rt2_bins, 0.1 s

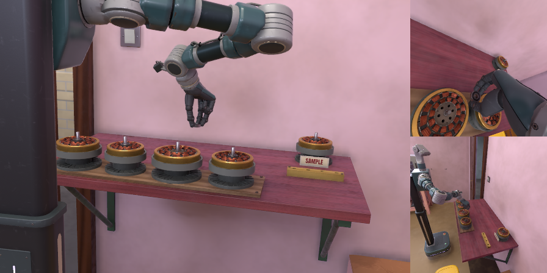R 462 -276 184, 0 0 -100, 85 -52 0, 22, tips 15 29 125, 24 66 125, 6 65 126, -10 42 56, -22 42 51. Base. Camera -906 -456 478, 97 11 -24, 12 -99 4

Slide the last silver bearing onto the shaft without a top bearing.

0 123 138 127 128 127 130 234 128 128 128 128 128 128 128 128 128 128 128 128 128 128 128 128 128 128
